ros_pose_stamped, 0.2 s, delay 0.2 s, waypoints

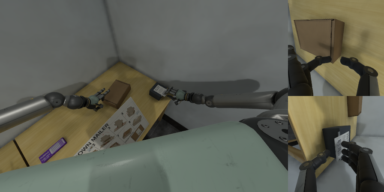R 512 -304 862, 63 57 -52, 40 34 85, 30, tips 0 -25 145, 23 22 147, 0 23 147, -23 23 146. L 526 225 888, 40 -31 -86, -69 51 -50, 20, tips 0 20 128, 23 -103 129, 0 -18 131, -23 -99 132. Base. Head -12 58. Camera 121 -15 1538, 52 -11 -85, -21 -98 0
right_pose: {position: {x: 0.5115, y: -0.3043, z: 0.8616}, orientation: {x: 0.360, y: 0.795, z: 0.448, w: 0.195}}
right_gripper: {position: 0.0300}
right_thumb: {thumb_x: 0.0000, thumb_y: -0.0250, thumb_z: 0.1448}
right_index: {index_x: 0.0230, index_y: 0.0225, index_z: 0.1466}
right_middle: {middle_x: 0.0000, middle_y: 0.0227, middle_z: 0.1466}
right_ring: {ring_x: -0.0230, ring_y: 0.0232, ring_z: 0.1462}
left_pose: {position: {x: 0.5256, y: 0.2251, z: 0.8884}, orientation: {x: -0.433, y: 0.863, z: -0.236, w: 0.112}}
left_gripper: {position: 0.0203}
left_thumb: {thumb_x: 0.0000, thumb_y: 0.0196, thumb_z: 0.1285}
left_index: {index_x: 0.0230, index_y: -0.1025, index_z: 0.1292}
left_middle: {middle_x: 0.0000, middle_y: -0.0184, middle_z: 0.1308}
left_ring: {ring_x: -0.0230, ring_y: -0.0994, ring_z: 0.1320}
base: {forward: 0.0000, left: 0.0000, turn_left: 0.000}
head: {pan: -0.207, tilt: 1.011}

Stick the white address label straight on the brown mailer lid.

right_pose: {position: {x: 0.5201, y: -0.2958, z: 0.8602}, orientation: {x: 0.362, y: 0.795, z: 0.448, w: 0.192}}
right_gripper: {position: 0.0157}
right_thumb: {thumb_x: 0.0000, thumb_y: -0.0173, thumb_z: 0.1448}
right_index: {index_x: 0.0230, index_y: 0.0151, index_z: 0.1466}
right_middle: {middle_x: 0.0000, middle_y: 0.0154, middle_z: 0.1467}
right_ring: {ring_x: -0.0230, ring_y: 0.0169, ring_z: 0.1462}
left_pose: {position: {x: 0.5642, y: 0.2289, z: 0.9217}, orientation: {x: -0.382, y: 0.863, z: -0.304, w: 0.132}}
left_gripper: {position: 0.0315}
left_thumb: {thumb_x: 0.0000, thumb_y: 0.0263, thumb_z: 0.1288}
left_index: {index_x: 0.0230, index_y: -0.1023, index_z: 0.1295}
left_middle: {middle_x: 0.0000, middle_y: -0.0249, middle_z: 0.1309}
left_ring: {ring_x: -0.0230, ring_y: -0.1040, ring_z: 0.1275}
